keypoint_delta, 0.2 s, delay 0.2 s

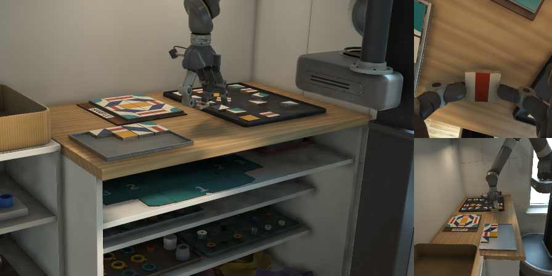R -5 429 1692, 1 100 1, 54 -1 84, 41, tips 0 -35 158, 30 99 175, 0 30 160, -30 95 176. Base. Camera 498, 1 30 95, 100 -4 0

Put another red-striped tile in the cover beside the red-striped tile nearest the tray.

R449517417502501520501500483t500508497i500500500m500488495r500500500 B500500500
